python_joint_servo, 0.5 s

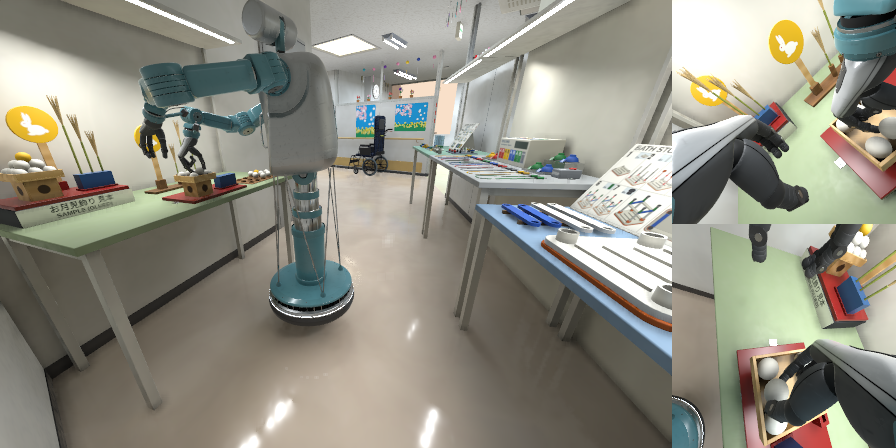R joints 67 1 -70 77 46 -91 47, 471 46 874, -39 -14 -91, 86 30 -41, 18, tips 15 24 124, 15 70 125, 7 44 63. L joints 77 51 -76 109 55 -63 41, 536 187 952, 0 -1 -100, -94 35 0, 56, tips 15 -11 124, 21 -82 125, 4 -82 125. Torso joints 307. Base. Camera -155 1148 1036, 1 -93 -37, -100 -1 -1
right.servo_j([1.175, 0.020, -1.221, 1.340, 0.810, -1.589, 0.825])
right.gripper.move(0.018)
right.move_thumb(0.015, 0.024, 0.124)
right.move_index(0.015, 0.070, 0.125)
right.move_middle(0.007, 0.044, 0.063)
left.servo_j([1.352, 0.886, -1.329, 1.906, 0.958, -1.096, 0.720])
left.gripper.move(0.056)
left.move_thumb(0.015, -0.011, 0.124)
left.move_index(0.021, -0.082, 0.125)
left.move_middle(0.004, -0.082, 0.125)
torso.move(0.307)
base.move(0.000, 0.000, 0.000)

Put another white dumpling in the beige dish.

right.servo_j([1.145, 0.025, -1.236, 1.326, 0.787, -1.553, 0.819])
right.gripper.move(0.002)
right.move_thumb(0.016, 0.035, 0.122)
right.move_index(0.017, 0.060, 0.123)
left.move_thumb(0.015, -0.010, 0.124)
left.move_middle(0.005, -0.082, 0.125)
